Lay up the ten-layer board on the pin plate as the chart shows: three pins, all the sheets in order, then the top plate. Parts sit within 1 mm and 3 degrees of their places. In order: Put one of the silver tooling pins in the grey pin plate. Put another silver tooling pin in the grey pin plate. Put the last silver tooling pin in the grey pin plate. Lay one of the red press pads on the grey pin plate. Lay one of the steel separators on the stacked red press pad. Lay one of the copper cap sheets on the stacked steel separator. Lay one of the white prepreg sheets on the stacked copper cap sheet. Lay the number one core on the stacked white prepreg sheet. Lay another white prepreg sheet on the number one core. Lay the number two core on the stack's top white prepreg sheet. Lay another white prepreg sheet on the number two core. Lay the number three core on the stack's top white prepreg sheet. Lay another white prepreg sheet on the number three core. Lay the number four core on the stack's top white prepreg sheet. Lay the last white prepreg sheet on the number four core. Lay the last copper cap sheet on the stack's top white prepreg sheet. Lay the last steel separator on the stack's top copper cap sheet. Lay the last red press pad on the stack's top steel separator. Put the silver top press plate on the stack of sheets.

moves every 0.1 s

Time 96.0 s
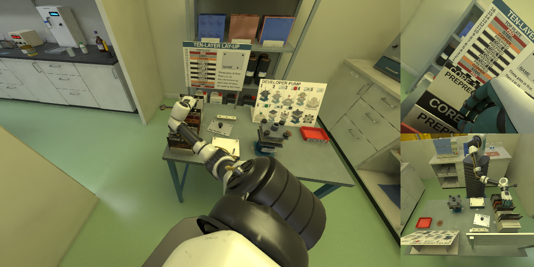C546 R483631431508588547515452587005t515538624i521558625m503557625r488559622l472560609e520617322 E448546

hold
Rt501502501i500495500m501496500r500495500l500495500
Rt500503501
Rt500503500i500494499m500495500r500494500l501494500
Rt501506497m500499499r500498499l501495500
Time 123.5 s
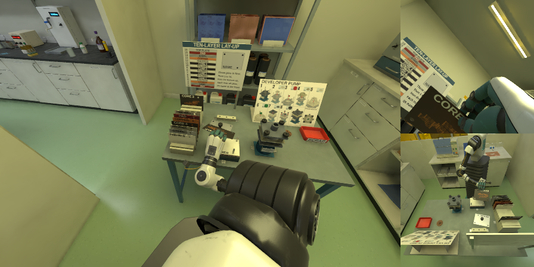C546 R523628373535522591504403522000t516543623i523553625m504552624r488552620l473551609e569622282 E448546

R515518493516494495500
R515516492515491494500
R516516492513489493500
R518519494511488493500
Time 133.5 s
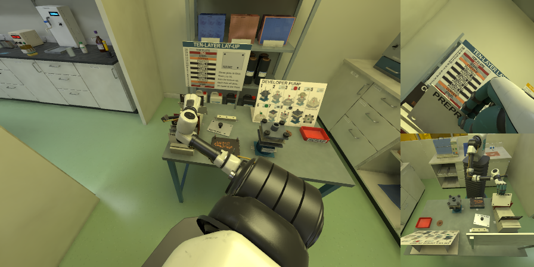C546 R492610408511568572499427569000t517543623i521554625m505552624r488551621l473552610e548620312 E448546

R528499481517502497500t503532482i499479489r500499500
R528507483517505498500
R527514484516507498500
R527520483516508498500
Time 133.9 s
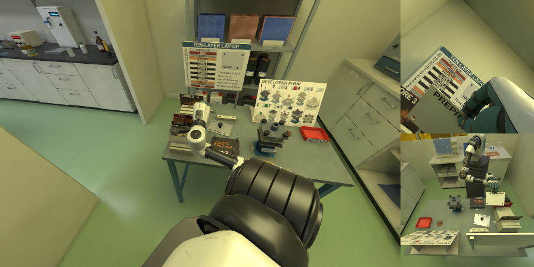C546 R504612401518548586500413549000t516543623i520554625m505552624r488551621l473552610e563617306 E448546

R526522480517507498500
R527524475517504497500
R528526471517502496500
R527527468517499496500
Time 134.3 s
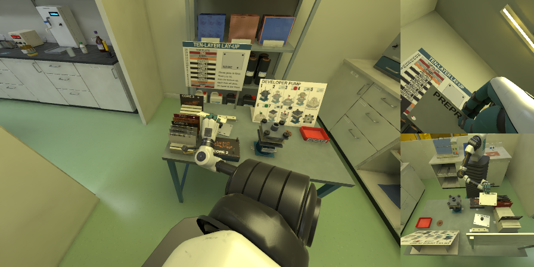C546 R516622391525524594499403525000t516543623i520554625m505552624r488551621l473552610e569618297 E448546

R526527465516497496500
R526527463515496495500
R526526464513495495500
R524526469510494496500t502532482i499478489m499491495
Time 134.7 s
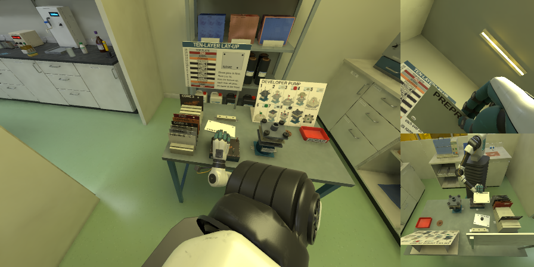C546 R527633376520501598491400503000t516543623i520554625m505552624r488551621l473552610e575617288 E448546

R521525476507495496500
R516522485505496497500
R511518492503497498500i498479489m502492495
R505510497
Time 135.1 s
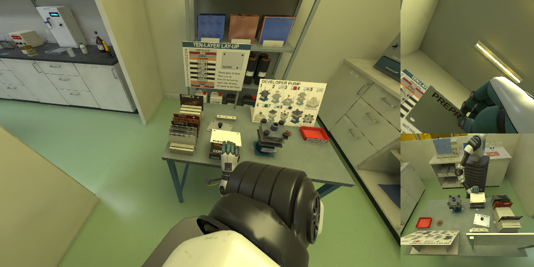C546 R534643369512492599487401494000t516543623i522554625m503552624r488551621l473552610e575618284 E448546

hold
hold
hold
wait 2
R499498501
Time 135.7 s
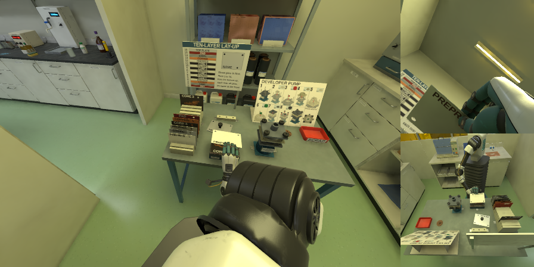C546 R535644369512492599487401494000t516543623i520554625m505552624r488551621l473552610e574618284 E448546

hold
R499498500501500499500t501531483i499478489m500491495
hold
hold
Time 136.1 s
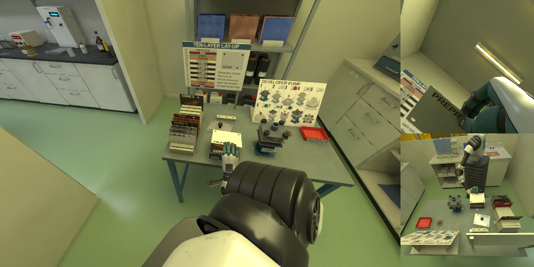C546 R535643369512491599486401493000t516543623i521554625m505552624r488551621l473552610e574618284 E448546

R498507500503500497500
R498515500505500494500
R498514500503500495500
R499509500501500498500
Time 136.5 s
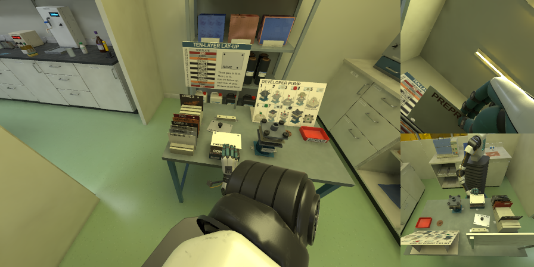C546 R535648369512486598481403488000t516543623i521554625m506552624r488551621l473552610e570621285 E448546

R499506499
R498506499
R499508499
R499509500
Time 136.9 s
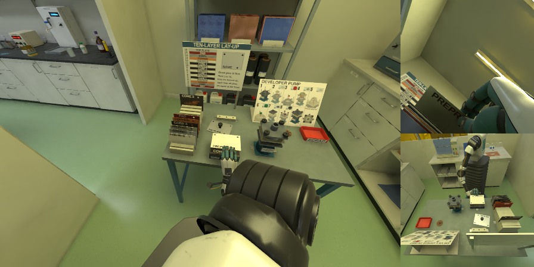C546 R535652369512486598480403488000t516543623i521554625m506552624r488551621l473552610e567623285 E448546

R499509501499499500500
R500508501498499500500
R500504501494499500500
R499500500491500501500
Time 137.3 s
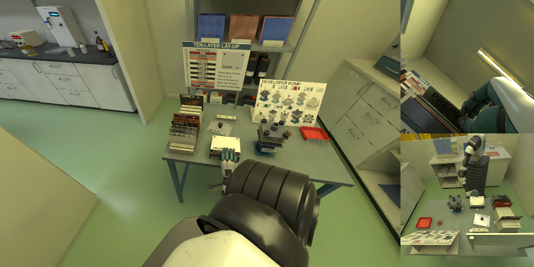C546 R536656369510490599481402492000t516543623i521554625m506552624r488551621l473552610e566624285 E448546

R499498500490500503500
R498497500491501504500
R498497500491501505500
R499498499492501504500
